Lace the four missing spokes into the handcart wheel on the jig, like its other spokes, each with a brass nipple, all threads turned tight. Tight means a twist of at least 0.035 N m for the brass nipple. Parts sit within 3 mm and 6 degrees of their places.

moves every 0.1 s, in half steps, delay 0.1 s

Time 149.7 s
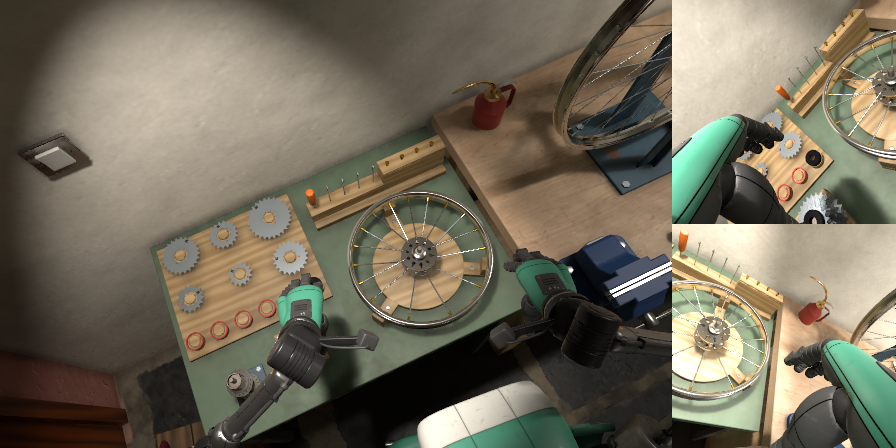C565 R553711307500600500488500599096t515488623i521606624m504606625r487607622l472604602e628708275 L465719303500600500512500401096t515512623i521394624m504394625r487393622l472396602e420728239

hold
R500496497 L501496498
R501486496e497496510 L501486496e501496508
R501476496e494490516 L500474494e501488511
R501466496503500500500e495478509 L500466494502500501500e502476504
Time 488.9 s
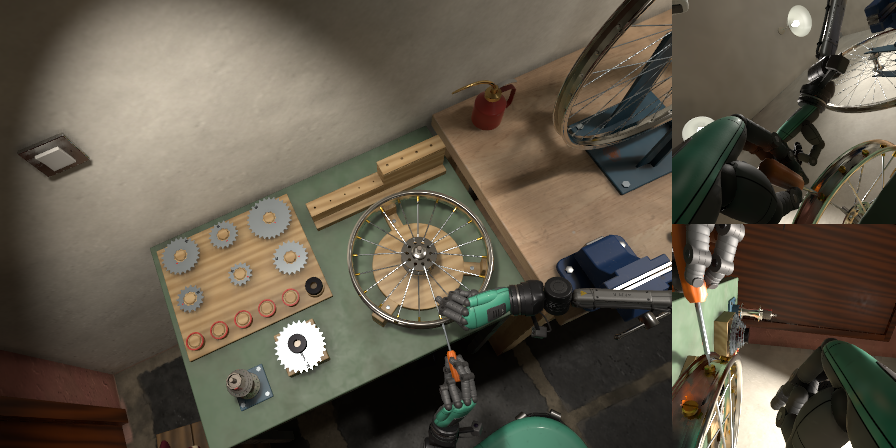C565 R524756317424542550436469429000t521544580i518548624m506544575r490540566l477539560e656721296 L531779288485477596451586513011t516468624i525442625m507442625r490457556l478459551e517755183

L500498503500500497500
L499498502498500499500
L500498500499500502500
L500498497499498504500
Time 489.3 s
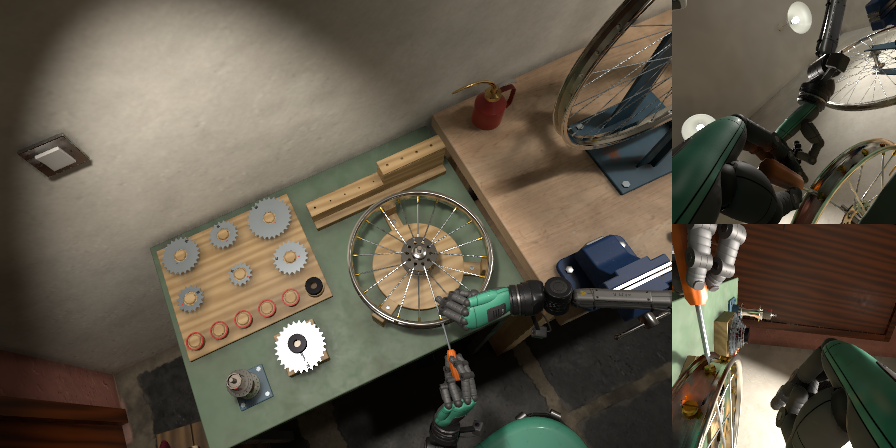C565 R524756317424542550436469429000t521544580i518548624m506544575r490540566l477539560e656721296 L531778289484478596451587512011t516468624i525442625m507442625r490457556l478459551e517756183

L498498499499498504500
L500500500
L502500501501500498500
L500500503500500503500
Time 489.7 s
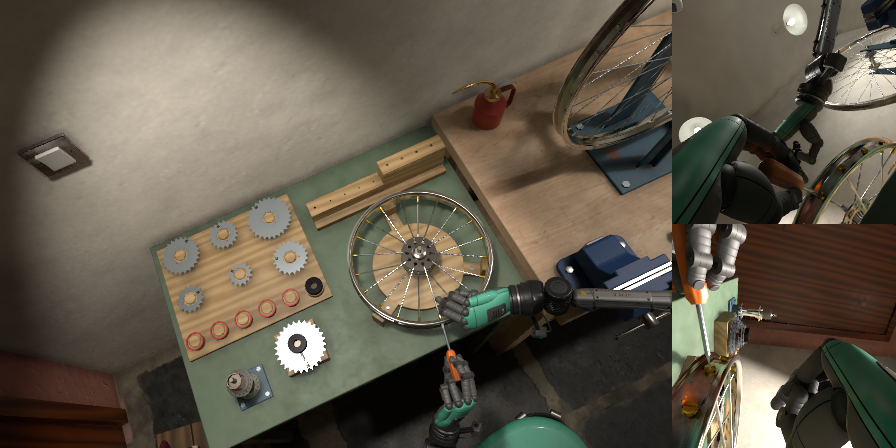C565 R524756317424542550436469429000t521544580i518548624m506544575r490540566l477539560e656721296 L531778289484478596449586511011t516468624i525442625m507442625r490457556l478459551e516755182

L499498502498498511500
L500498500496496517500
L500500500495496522500t503480493m499507497
L500500500497498516500
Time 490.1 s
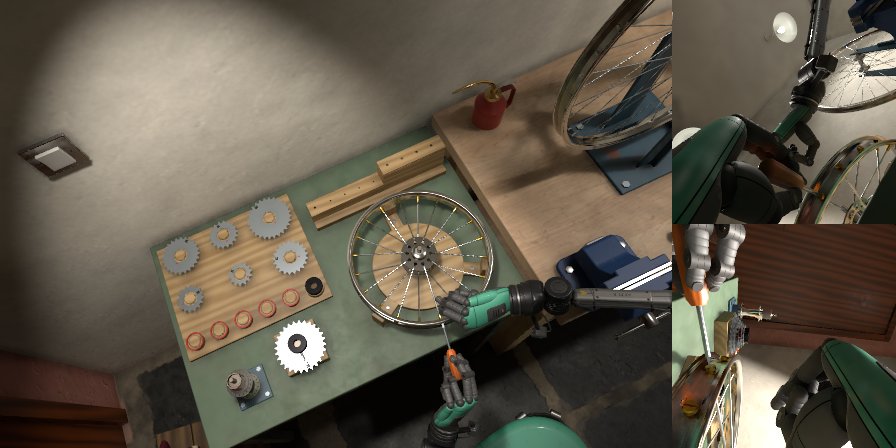C565 R524756317424542550436469429000t521544580i518548624m506544575r490540566l477539560e656721296 L531778289484478596443582509011t516468624i525442625m507442625r490457556l478459551e515755181

hold
hold
hold
L500498500494494519500t502483495i497511495m500506498l500499499
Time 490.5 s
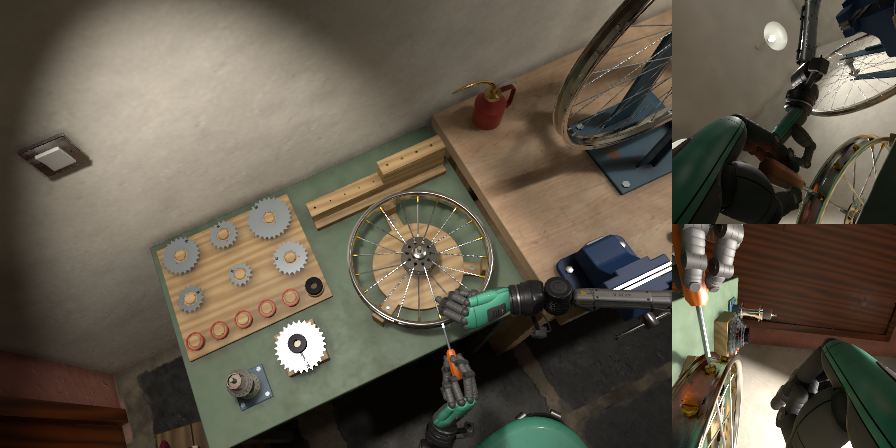C565 R524756317424542550436469429000t521544580i518548624m506544575r490540566l477539560e656721296 L531778289484478596438578507011t516468624i525442625m506442625r490457556l478459551e513754180

L502498501489488541500t502486496i497510496m500504499
L503496500485484564500t502485496
L504496501481480581500m500504498
L503498500477478588500t503482494i497511495m500505497
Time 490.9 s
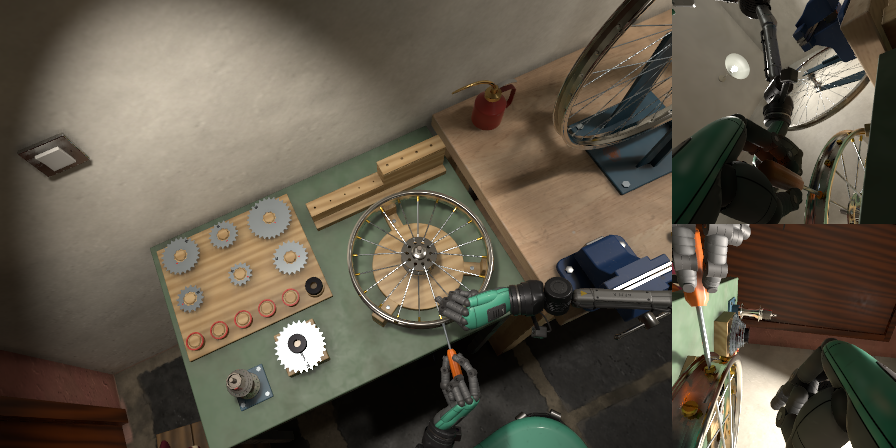C565 R524756317424542550436469429000t521544580i518548624m506544575r490540566l477539560e656721296 L531778289482481597414551494012t515469624i524442625m506442625r490457556l478458551e508752174

L503498500477480591500t503480493i497512495m500506497e461468450
L503498500476482593500t503479493m500507497
L501500498476482593500i498513495
L501502498476482590500
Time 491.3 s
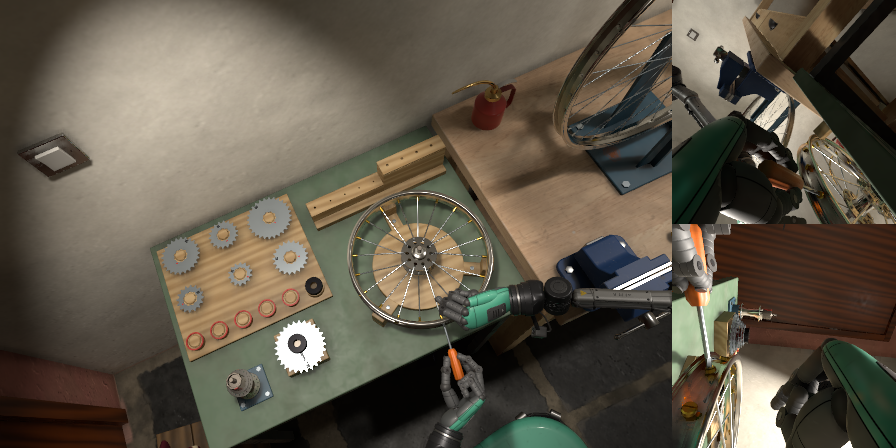C565 R524756317424542550436469429000t521544580i518548624m506544575r490540566l477539560e656721296 L531778289479484596403491478011t516468624i523442625m506442625r490457556l478458551e501746163

L500502500476482590500
L500500500477480591500
L500500500477480591500
L500502500476480590500e540530521
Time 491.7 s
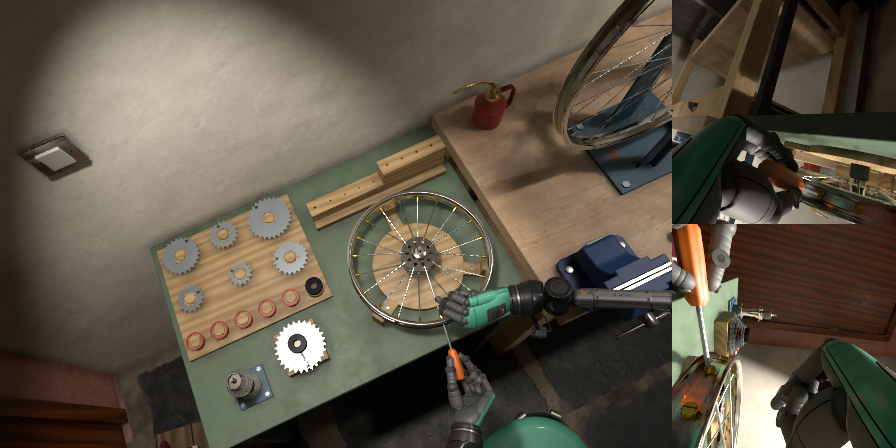C565 R524756317424542550436469429000t521544580i518548624m506544575r490540566l477539560e656721296 L531778289476485596442423473011t516468624i524442625m506442625r490457556l478458551e504748159

L500502500476480590500
L500502500476480590500
L500502500477480591500
L500502500477478591500
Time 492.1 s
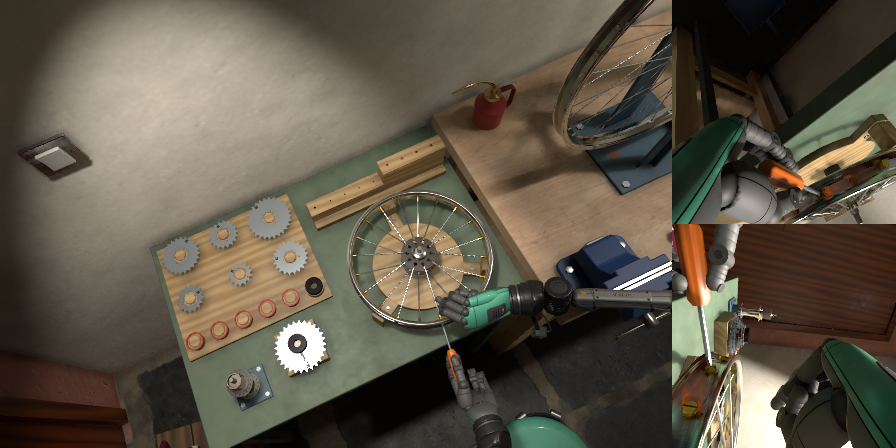C565 R524756317424542550436469429000t521544580i518548624m506544575r490540566l477539560e656721296 L531778289474484595500401484011t516468624i524442625m506442625r490457556l478458551e512754165

L503502500477480588500
L503502500481484571500
L503502500488488551500
L502504494
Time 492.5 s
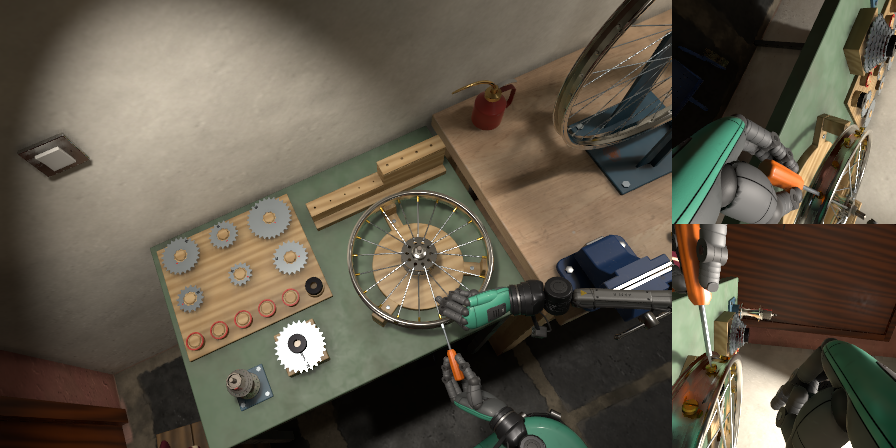C565 R524756317424542550436469429000t521544580i518548624m506544575r490540566l477539560e656721296 L531778289472482594563422504011t516468624i524442625m506442625r490457556l478458551e520758175

L503504490501500498500
L503504487502502489500t501480493
L502504491503502487500
L502502494505504478500
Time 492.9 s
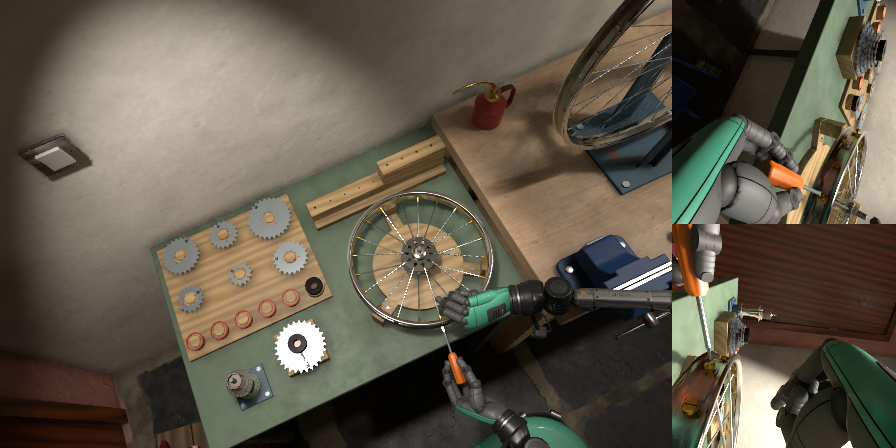C565 R524756317424542550436469429000t521544580i518548624m506544575r490540566l477539560e656721296 L532778287471481594564423504011t515468624i524442625m506442625r490457556l478458551e521758175

L500500497509508465500
L498500499515512439500
L500500500521518415500
L501498498524520405500
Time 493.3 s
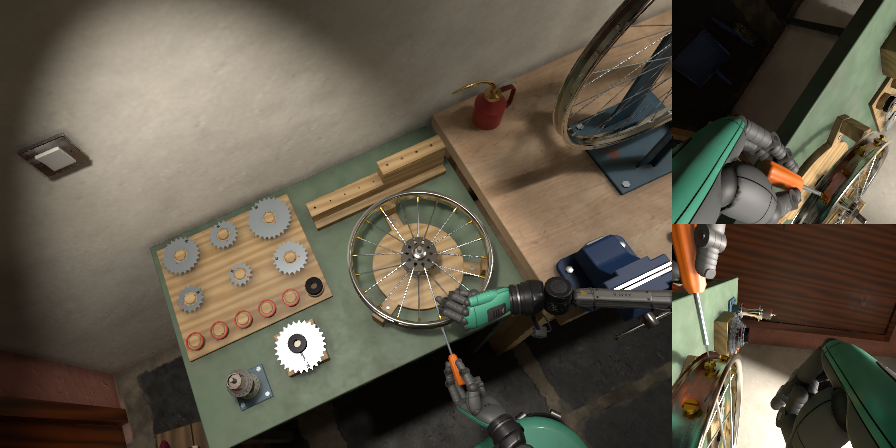C565 R524756317424542550436469429000t521544580i518548624m506544575r490540566l477539560e656721296 L532779287471483594532406493011t515468624i524442625m506442625r490457556l478458551e518757170

L501498498525522403500
L500498500525522403500
L500498500524522402500
L500498500525522400500
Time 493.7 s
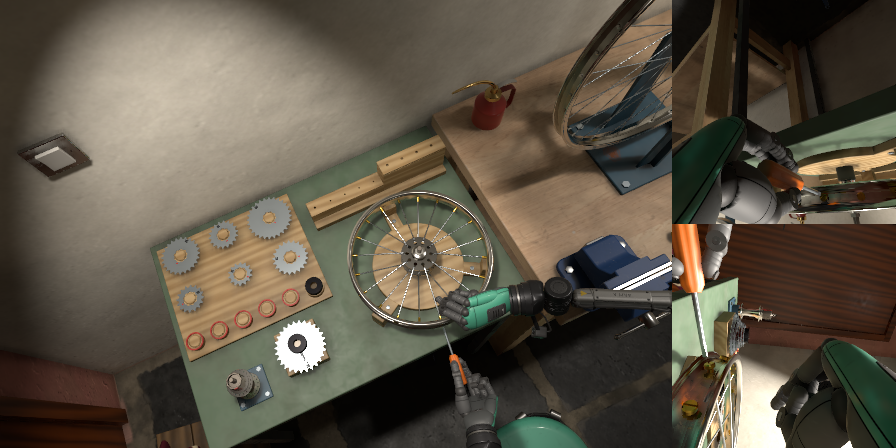C565 R524756317424542550436469429000t521544580i518548624m506544575r490540566l477539560e656721296 L532779287474485595469408477011t515468624i524442625m506442625r490457556l478458551e508750160

L497498500525520400500
L496498499525520403500
L496500499525520403500
L497500500527520402500e497506534
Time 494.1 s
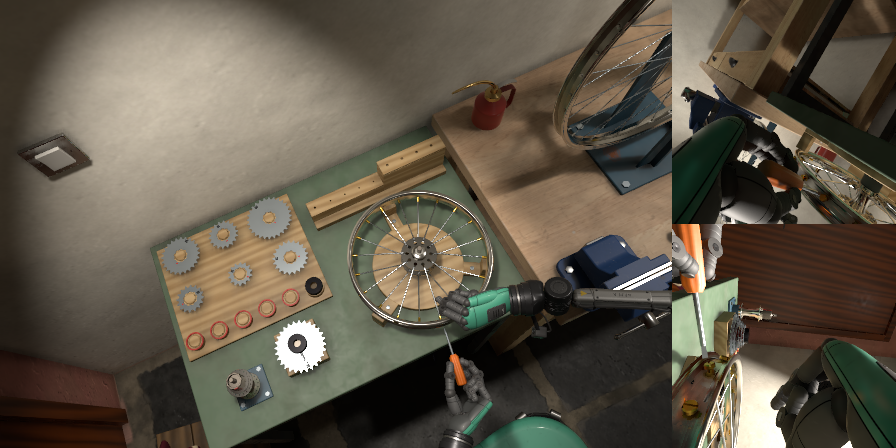C565 R524756317424542550436469429000t521544580i518548624m506544575r490540566l477539560e656721296 L532779287478486596409468474011t515468624i524442625m506442625r490457556l478458551e503746157

L499500502527522402500
L496500502527522404500t503480493
L497500500527524404500
L497500500527524404500
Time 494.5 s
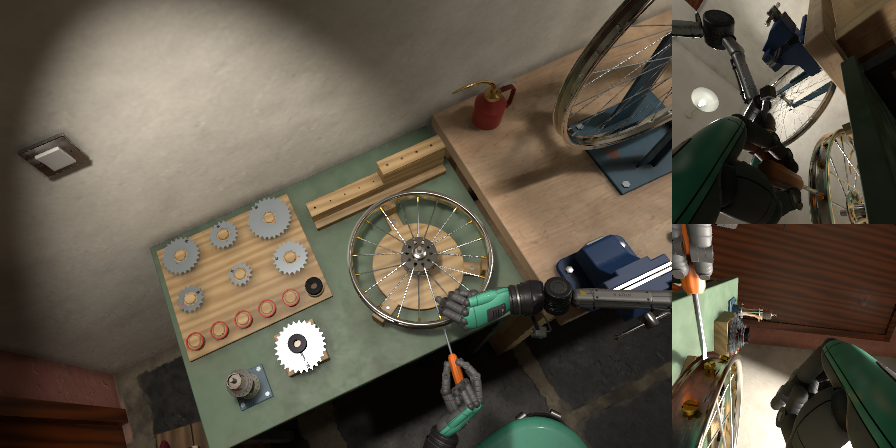C565 R524756317424542550436469429000t521544580i518548624m506544575r490540566l477539560e656721296 L531779287482483597410542490011t515468624i524442625m506442625r490457556l478458551e504749166

L498500499524522410500
L502498501517516438500
L502498504509508468500
L500498503503502487500
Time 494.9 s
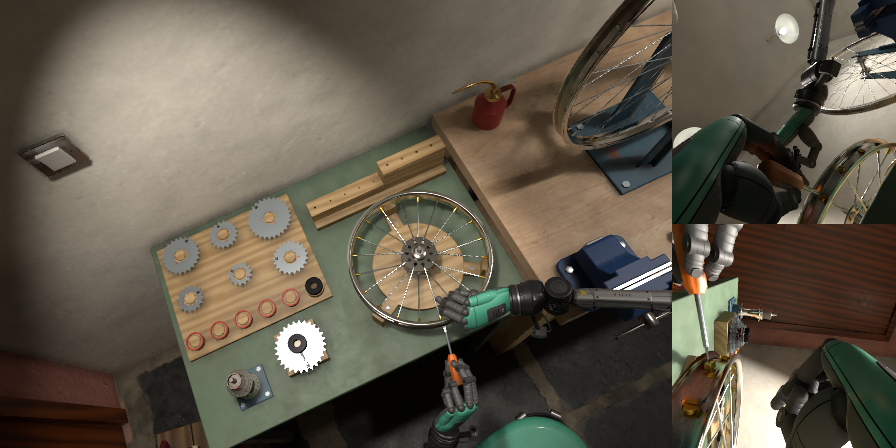C565 R524756317424542550436469429000t521544580i518548624m506544575r490540566l477539560e656721296 L531779287485478596446584511011t515468624i524442625m506442625r490457556l478458551e515755179

hold
hold
hold
L499502502501498496500
L496502505501498493500
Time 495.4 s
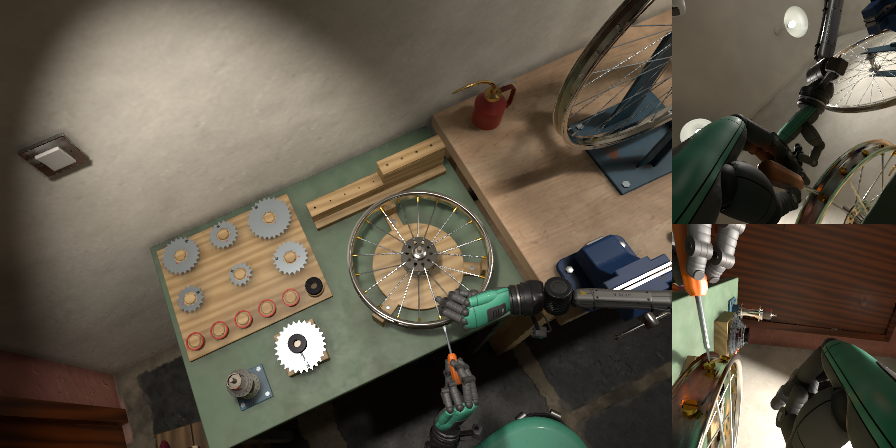C565 R524756317424542550436469429000t521544580i518548624m506544575r490540566l477539560e656721296 L531779287484478596449585512011t515468624i524442625m506442625r490457556l478458551e517756180

hold
L500500500500500497500
hold
L500500500
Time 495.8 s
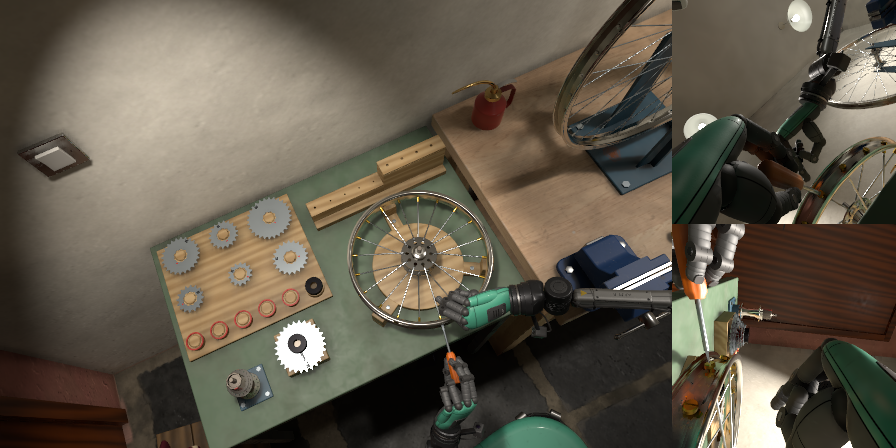C565 R524756317424542550436469429000t521544580i518548624m506544575r490540566l477539560e656721296 L530779288483478596452587511011t515468624i524442625m506442625r490457556l478458551e518756181

hold
hold
L503498500502498501500
L503496500
L502498501500498500500
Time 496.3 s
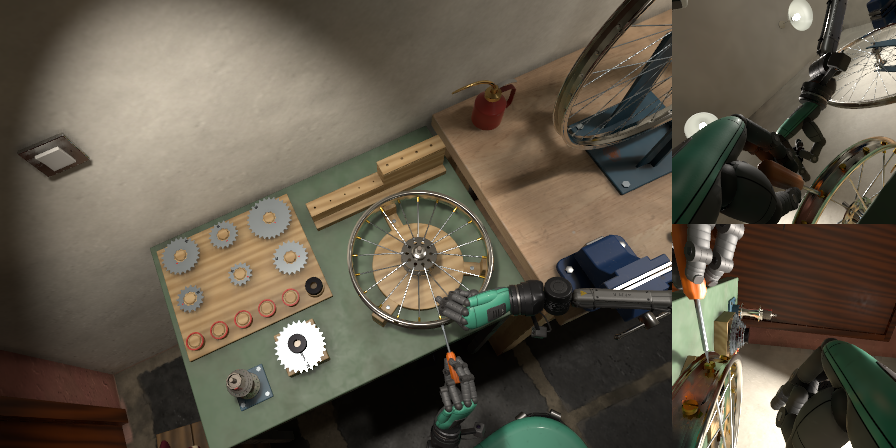C565 R524756317424542550436469429000t521544580i518548624m506544575r490540566l477539560e656721296 L531779288482477596452587512011t515468624i524442625m506442625r490457556l478458551e519756181

hold
hold
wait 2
L500500500500502497500
L500500500501502496500
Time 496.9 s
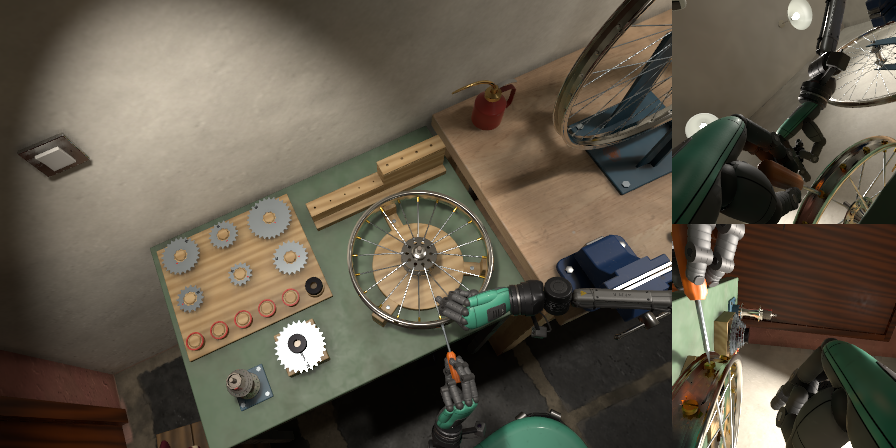C565 R524756317424542550436469429000t521544580i518548624m506544575r490540566l477539560e656721296 L531779288481477596452587511011t515468624i524442625m506442625r490457556l478458551e519757181

L500500500501502496500t504480493
L502498501500500500500
hold
L498498499499498504500
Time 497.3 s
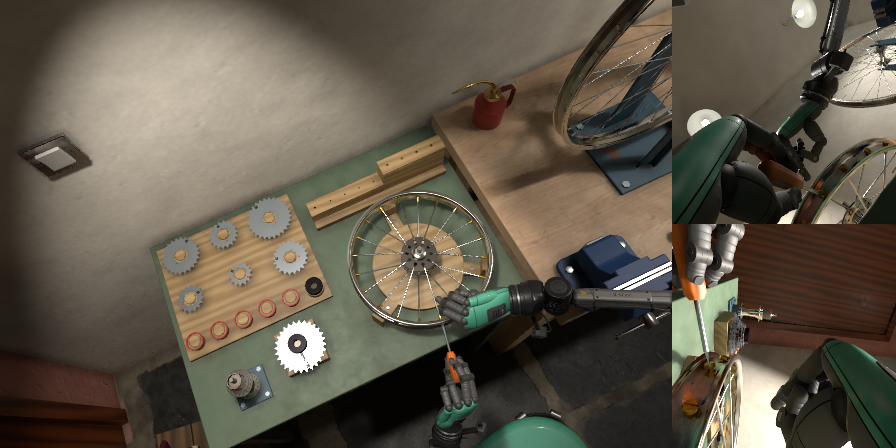C565 R524756317424542550436469429000t521544580i518548624m506544575r490540566l477539560e656721296 L531779288482477596454588512011t515468624i524442625m506442625r490457556l478458551e519757182

L498498499
hold
L500500503501502498500
hold
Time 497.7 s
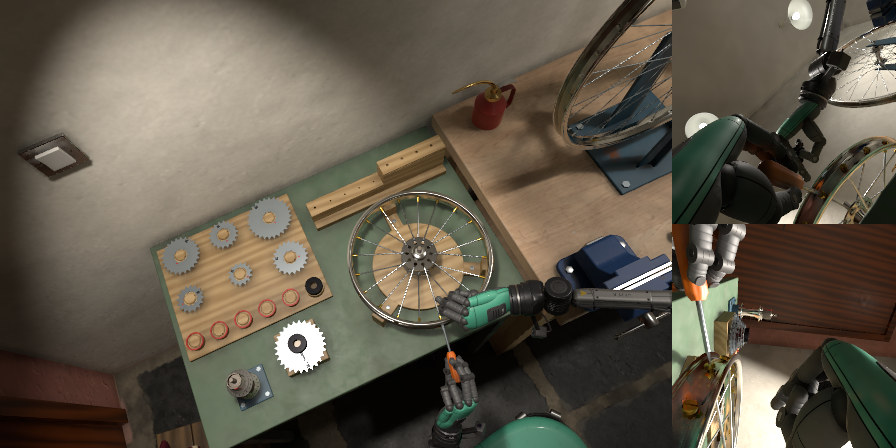C565 R524756317424542550436469429000t521544580i518548624m506544575r490540566l477539560e656721296 L531779288481478596452587511011t515468624i524442625m506442625r490457556l478458551e519756181

L500498503500500500500
L500498503499498504500
L499498502497498510500
L497498503494496519500
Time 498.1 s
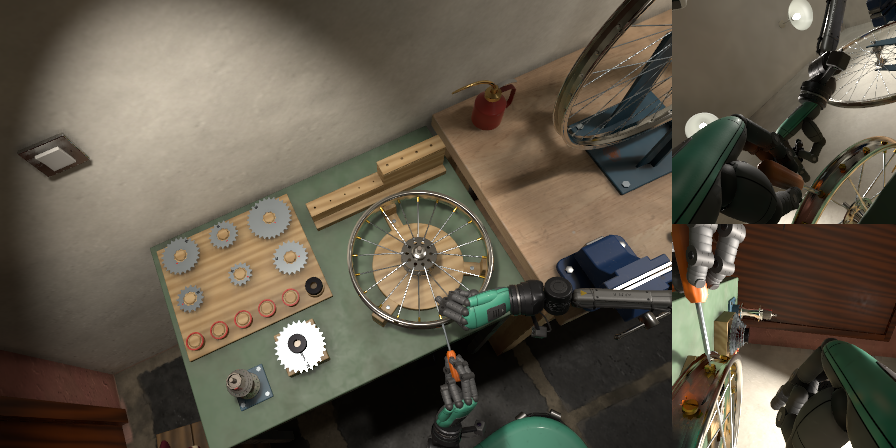C565 R524756317424542550436469429000t521544580i518548624m506544575r490540566l477539560e656721296 L531779288482477596452587512011t515468624i524442625m506442625r490457556l478458551e519756182

L497498503496494523500
L500498503497496516500
hold
L499500502
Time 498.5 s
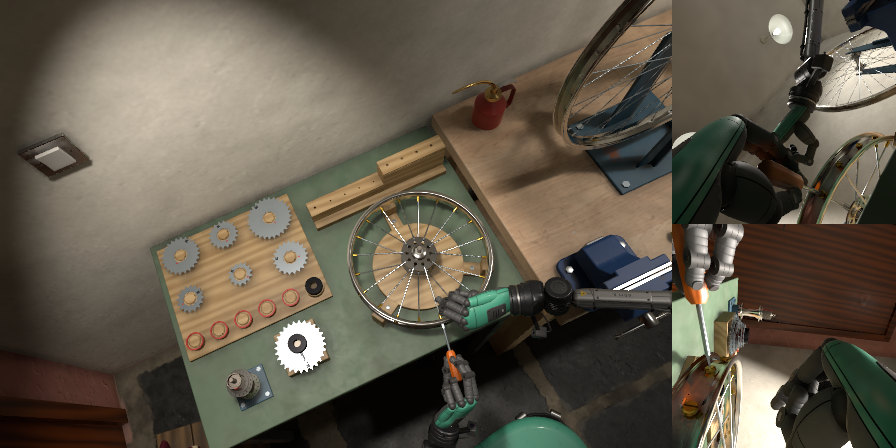C565 R524756317424542550436469429000t521544580i518548624m506544575r490540566l477539560e656721296 L530778289482478596440580507011t516468624i524442625m506442625r490457556l478458551e516756179

hold
hold
hold
L500500500503502490500
L501500498506504481500
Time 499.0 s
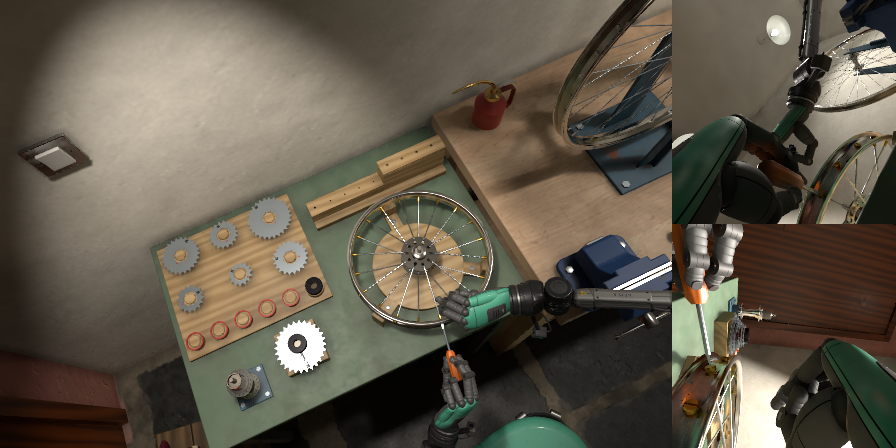C565 R524756317424542550436469429000t521544580i518548624m506544575r490540566l477539560e656721296 L530778289482478596440580507011t516468624i524442625m506442625r490457556l478458551e516755179

L501500498504504480500
L501500498503504484500
L501500498501502490500
L500498497501500496500
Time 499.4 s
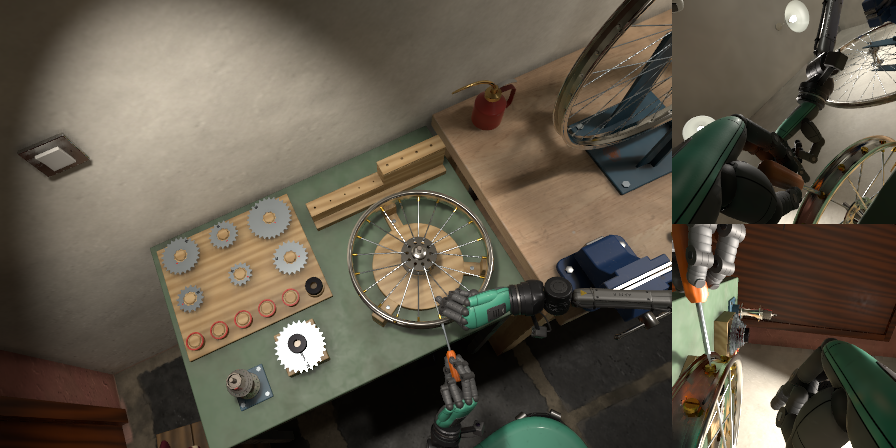C565 R524756317424542550436469429000t521544580i518548624m506544575r490540566l477539560e656721296 L531779288482478596450586511011t516468624i524442625m506442625r490457556l478458551e519756182

hold
L500500500
hold
hold
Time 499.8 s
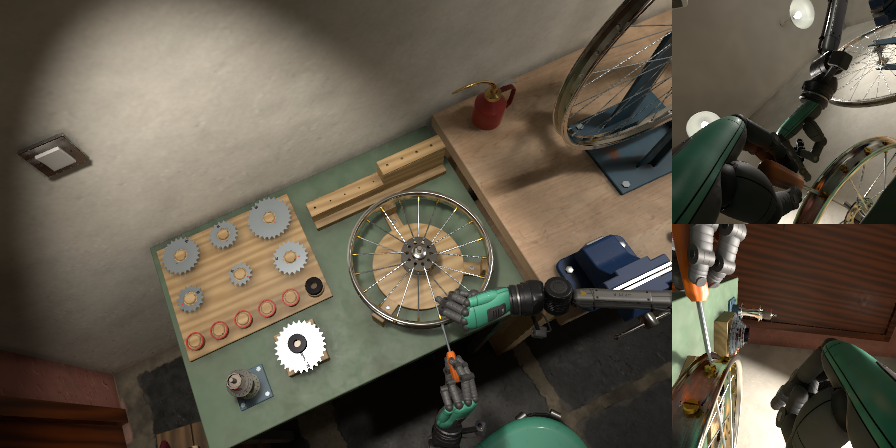C565 R524756317424542550436469429000t521544580i518548624m506544575r490540566l477539560e656721296 L530779288481477596453587512011t516468624i524442625m506442625r490457556l478458551e519757182

L500498500498500506500
L500500500497498510500
L500500500
Lt502480493i498512496
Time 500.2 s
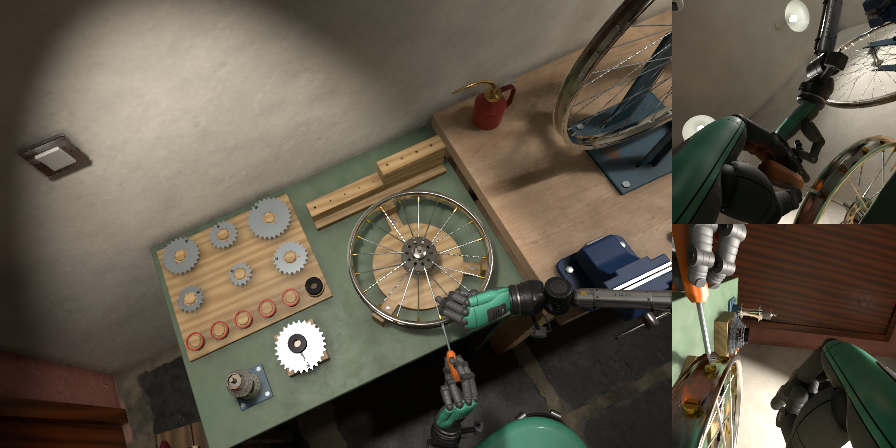C565 R524756317424542550436469429000t521544580i518548624m506544575r490540566l477539560e656721296 L531779288482478596450586510011t516468624i524442625m506442625r490457556l478458551e518756181

hold
hold
L499500502500502500500
L497500503
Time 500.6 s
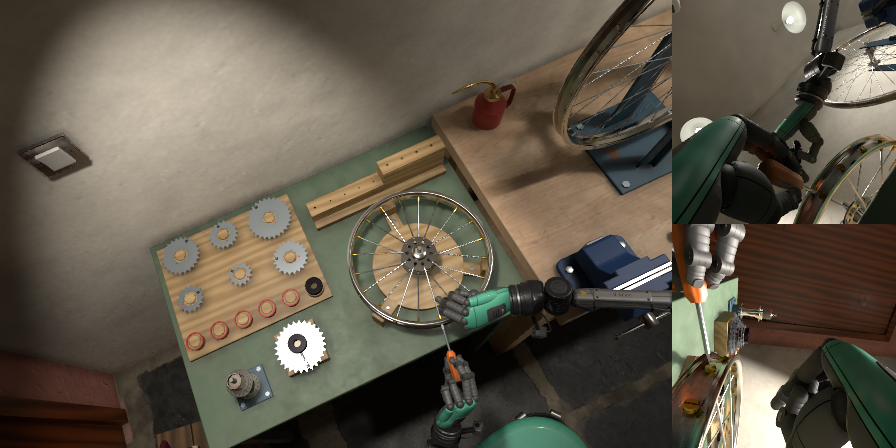C565 R524756317424542550436469429000t521544580i518548624m506544575r490540566l477539560e656721296 L531779288482478596449585510011t515468624i524442625m506442625r490457556l478458551e518756181

L499500502500502497500
hold
L500500500
L500498500499498502500
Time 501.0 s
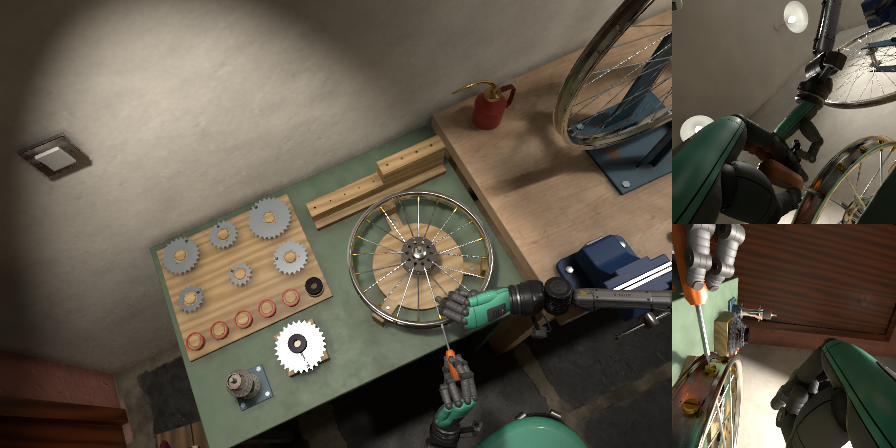C565 R524756317424542550436469429000t521544580i518548624m506544575r490540566l477539560e656721296 L530779289483478596450586510011t515468624i524442625m506442625r490457556l478458551e518756181

L500498500499498504500
hold
hold
L499498502
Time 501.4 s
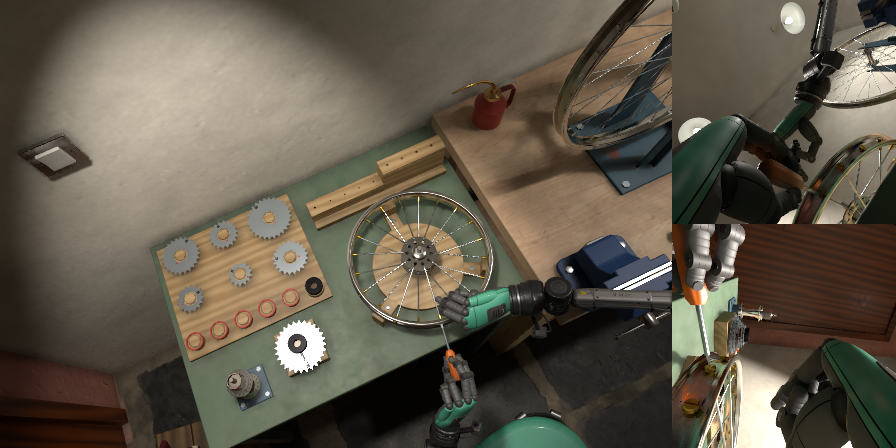C565 R524756317424542550436469429000t521544580i518548624m506544575r490540566l477539560e656721296 L530779289482479596448585509011t515468624i524442625m506442625r490457556l478458551e518756181

L499498502500500503500
L499500502499498510500
L502500501497496519500
L502498501495496522500e478492489
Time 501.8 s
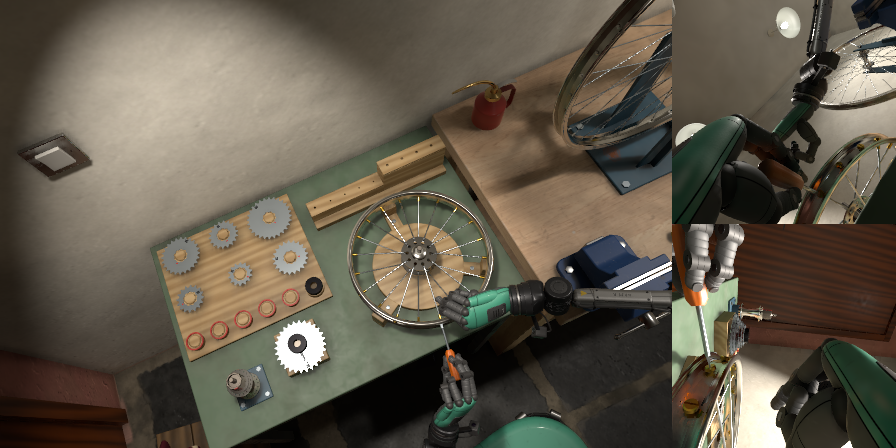C565 R524756317424542550436469429000t521544580i518548624m506544575r490540566l477539560e656721296 L530779289482478596444582509011t515468624i524442625m506442625r490457556l478458551e517756181

L499498502495496515500
L499500502
hold
hold
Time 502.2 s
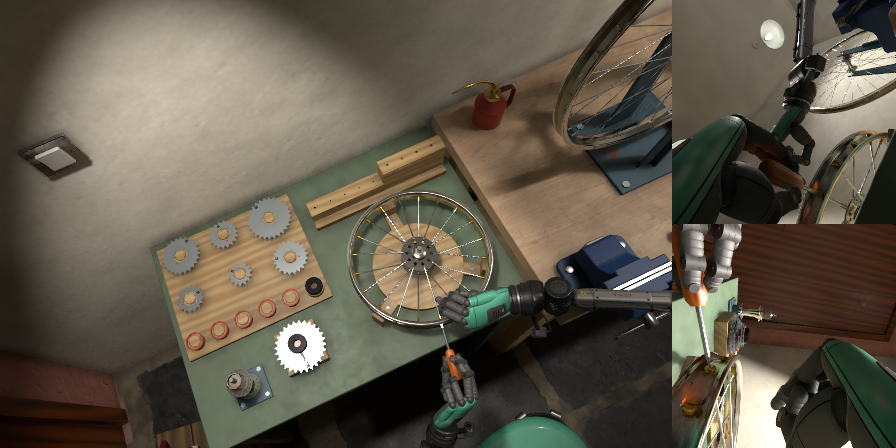C565 R524756317424542550436469429000t521544580i518548624m506544575r490540566l477539560e656721296 L530779289482479596437577505011t515468624i524442625m506442625r490457556l478458551e514755179

hold
L500498500497496519500t503480493i497513495
L502496501490490542500
L503496503483482562500
L503498503479478580500
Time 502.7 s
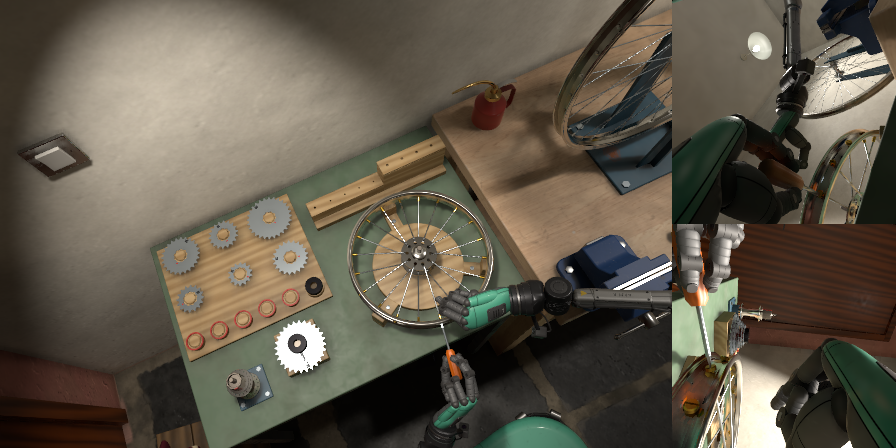C565 R524756317424542550436469429000t521544580i518548624m506544575r490540566l477539560e656721296 L530778289482479596426567501011t515468624i524442625m506442625r490457556l478458551e512754176

L503498503478480590500
L502498501477480591500
L500498500477480591500
L500498500477482591500
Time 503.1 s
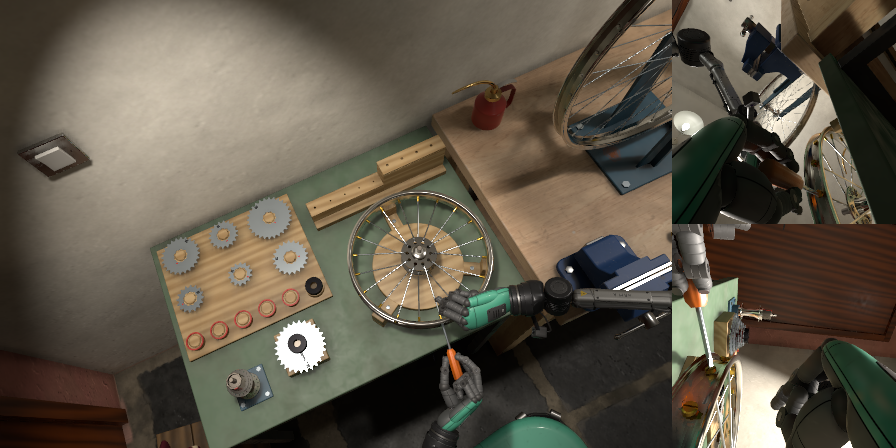C565 R524755317424542550436469429000t521544580i518548624m506544575r490540566l477539560e656721296 L531778289479481596403518482011t515468624i524442625m506442625r490457556l478458551e504749164

L500500500476482593500
L500500500477482591500
L500500500477482591500e514510499
L500500500476480590500
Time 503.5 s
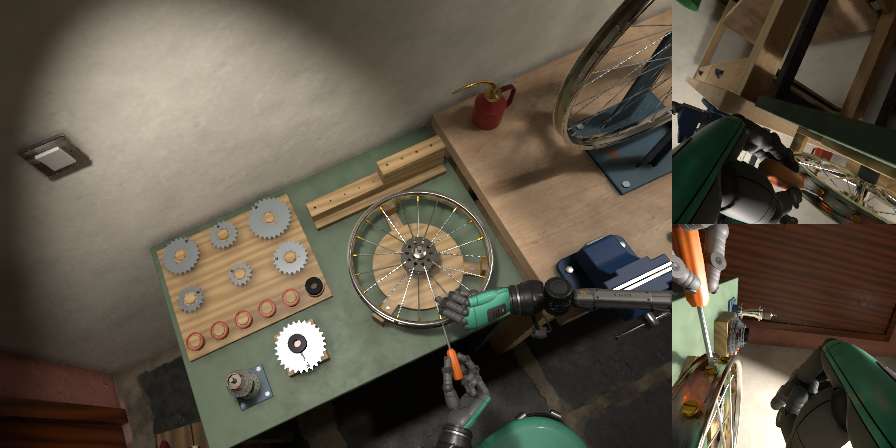C565 R524756317424542550436469429000t521544580i518548624m506544575r490540566l477539560e656721296 L531778289478482596424442472011t516468624i524442625m506442625r490457556l478458551e503747159

L502500501476480590500
L500500500478480590500
L500502500478480590500
L502502501477480591500
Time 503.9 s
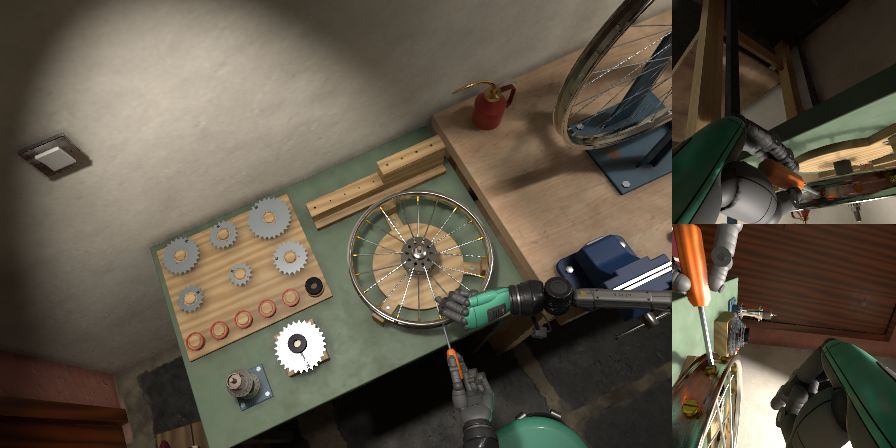C565 R524756317424542550436469429000t521544580i518548624m506544575r490540566l477539560e656721296 L531778289477482596483404478011t516468624i524442625m506442625r490457556l478458551e509751163

L502502501477480591500
L502502501478480587500
L502502501481484571500
L503502500488488551500
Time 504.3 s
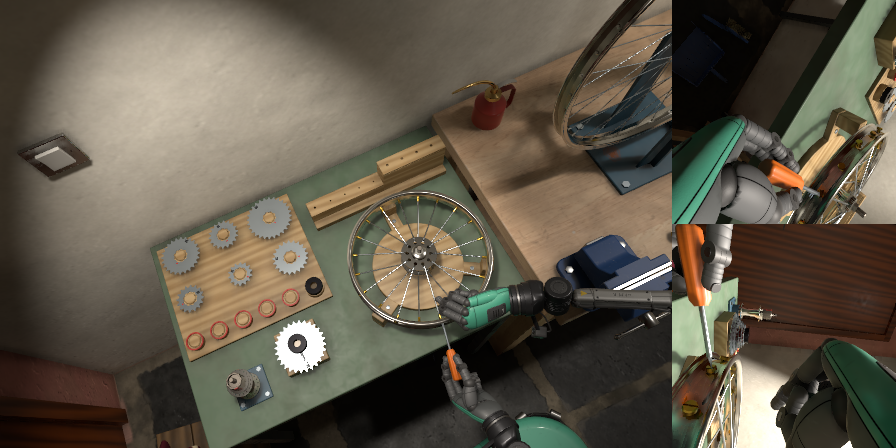C565 R524756317424542550436469429000t521544580i518548624m506544575r490540566l477539560e656721296 L531778289475482595550413496011t516468624i524442625m506442625r490457556l478458551e517756173

L504502495495494522500
L503504490500500497500
L502504489502502489500
L501504490503502487500
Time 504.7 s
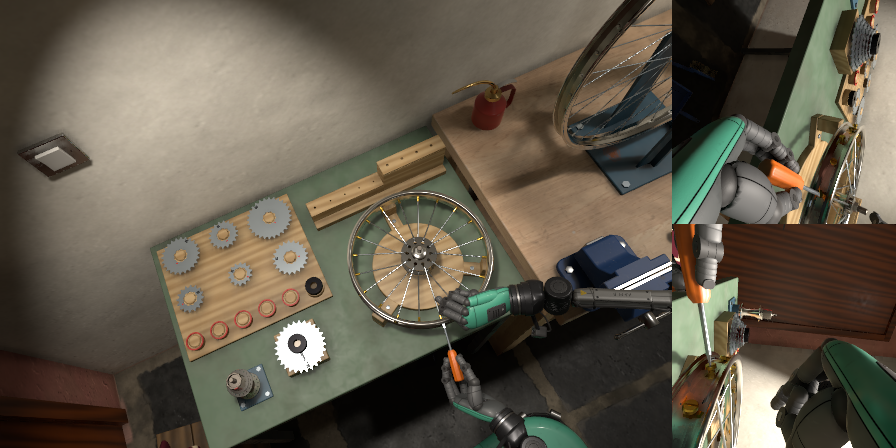C565 R524756317424542550436469429000t521544580i518548624m506544575r490540566l477539560e656721296 L531778289475481595567426503011t515468624i524442625m506442625r490457556l478458551e520757175

L502502494506504481500
L503500497509506465500
L500500500515512439500
L498500499521518415500
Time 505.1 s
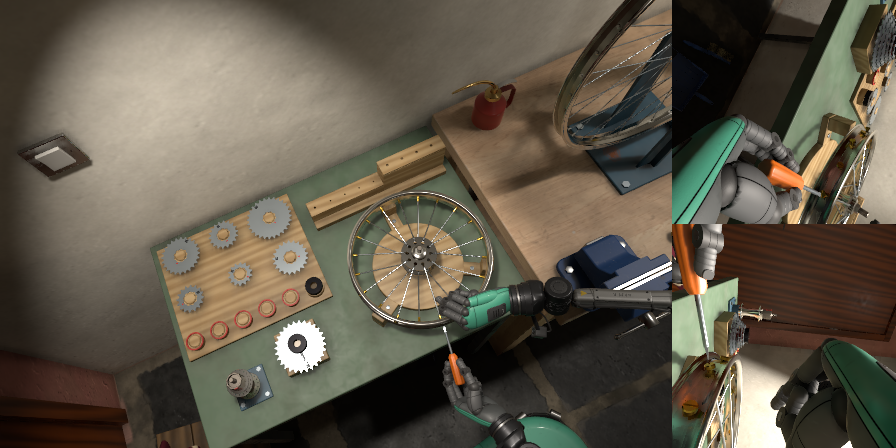C565 R524756317424542550436469429000t521544580i518548624m506544575r490540566l477539560e656721296 L531779287474482595553415498011t515468624i524442625m506442625r490457556l478458551e518757172

L498498499524522405500
L500498500524522402500
L500498500524522402500
L500500500524522402500
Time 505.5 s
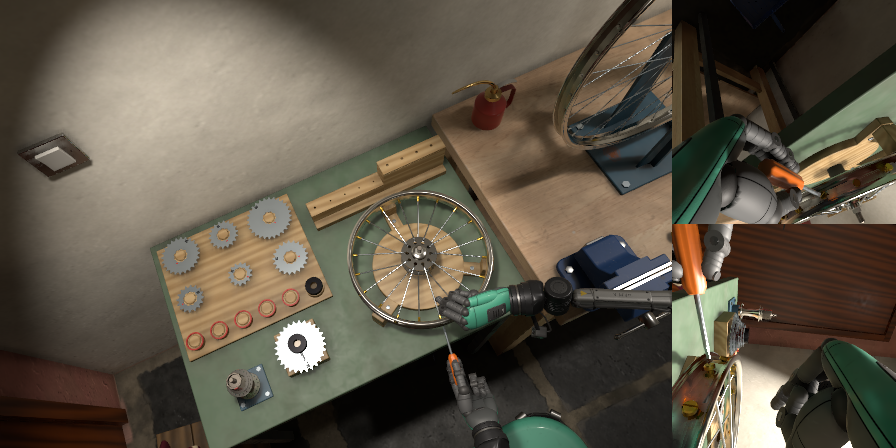C565 R524756317424542550436469429000t521544580i518548624m506544575r490540566l477539560e656721296 L531779287475483595487403479011t515468624i524442625m506442625r490457556l478458551e509751162

L498500499524522402500
L497498500525520400500
L497498500525520400500
L497500500525520403500e496502520
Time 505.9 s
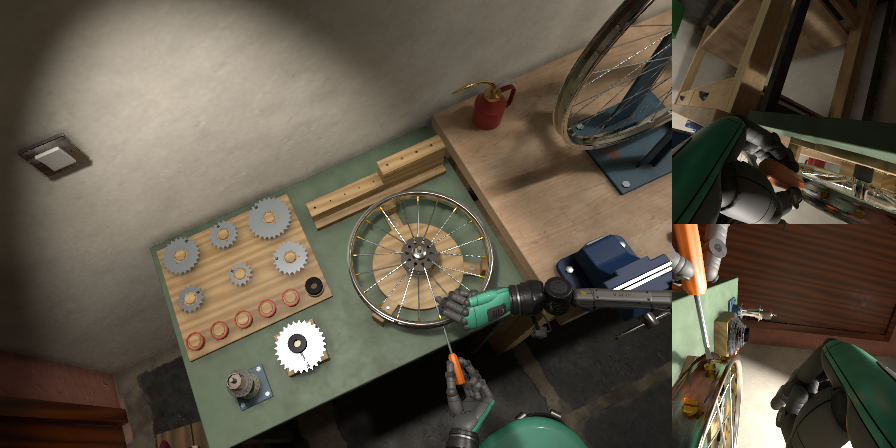C565 R524756317424542550436469429000t521544580i518548624m506544575r490540566l477539560e656721296 L532779287477483596423443472011t515468624i524442625m506442625r490457556l478458550e504747157

L497500500525520403500
L497500500525520403500
L499500502525524403500
L497500500525524403500
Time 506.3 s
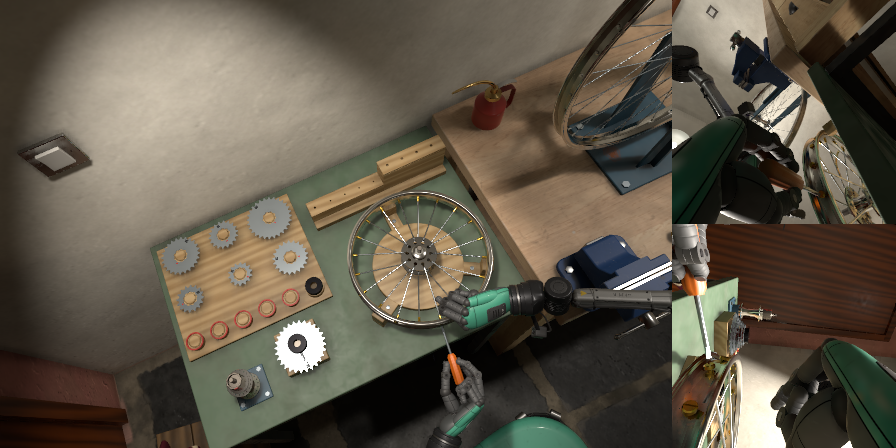C565 R524756317424542550436469429000t521544580i518548624m506544575r490540566l477539560e656721296 L531779287479482596403516481011t515468624i524442625m506442625r490457556l478458550e505749163

L497500500525524403500
L500500500523522409500
L502500501517516438500
L502498504509508468500
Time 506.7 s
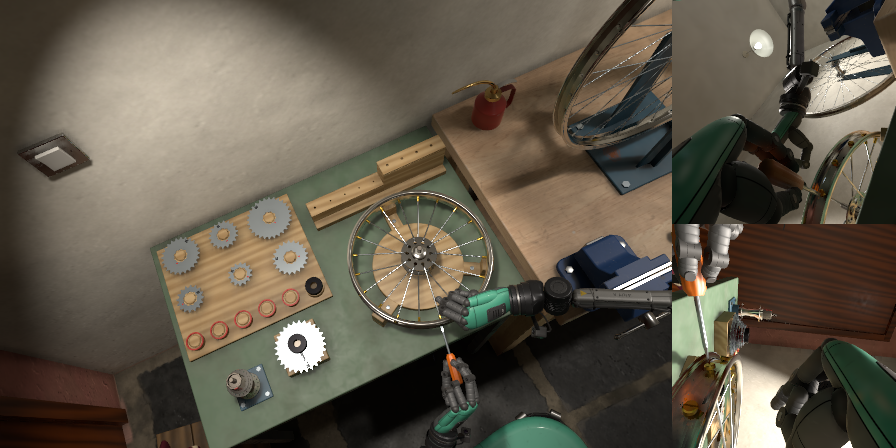C565 R524756317424542550436469429000t521544580i518548624m506544575r490540566l477539560e656721296 L530779287482479596437578505011t515468624i524442625m506442625r490457556l478458550e515755176

L500498503503502487500
hold
hold
hold
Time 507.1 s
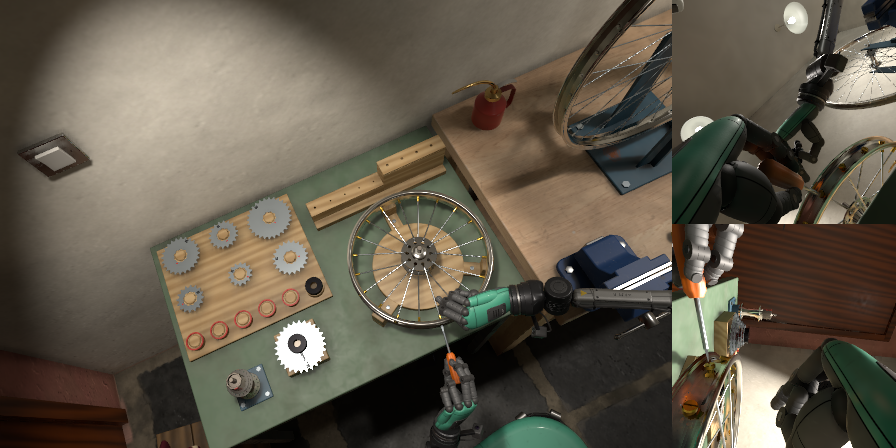C565 R524756317424542550436469429000t521544580i518548624m506544575r490540566l477539560e656721296 L530779287483478596450586510011t515468624i524442625m506442625r490457556l478458550e518756180

L503498503501500498500
L502498504502502494500
L500498503
L500498500501502498500
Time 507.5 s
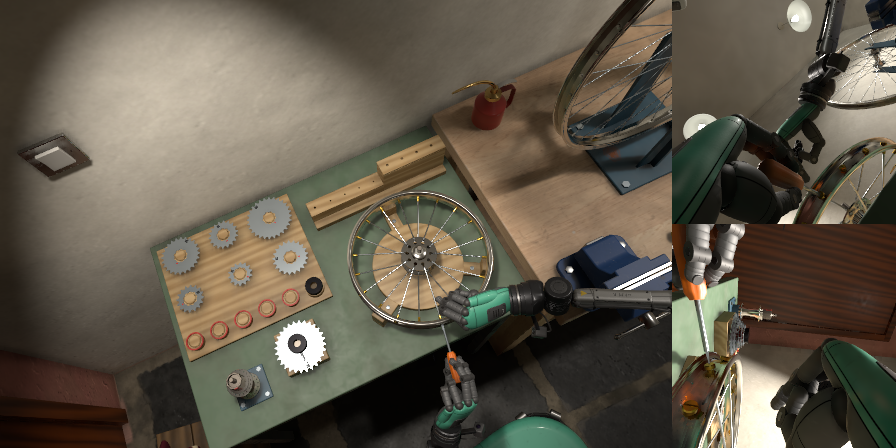C565 R524756317424542550436469429000t521544580i518548624m506544575r490540566l477539560e656721296 L531779288483478596452587512011t515468624i524442625m506442625r490457556l478458550e519757181

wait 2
L500500500
hold
L499500502i496514494m500507497
L499500502498502499500
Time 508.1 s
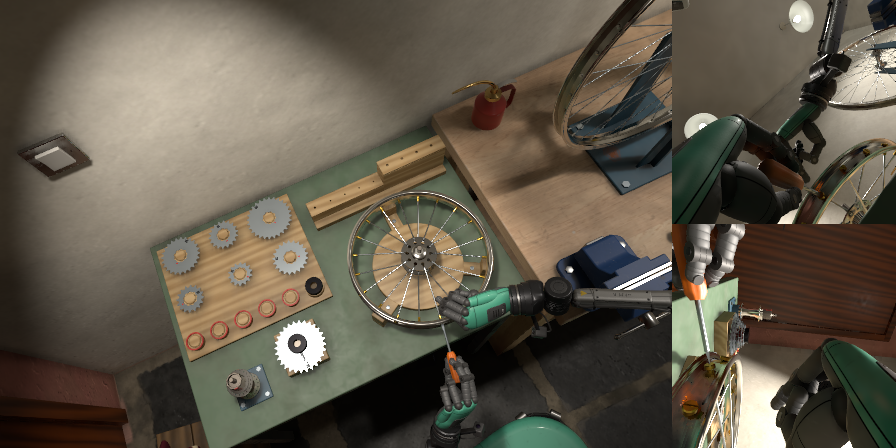C565 R524756317424542550436469429000t521544580i518548624m506544575r490540566l477539560e656721296 L531779288483477596452587512011t515468624i524442625m506442625r490457556l478458550e519757181

L500500503
L500500503500500497500
L500498500500500500500i498513494
L498498499500500503500
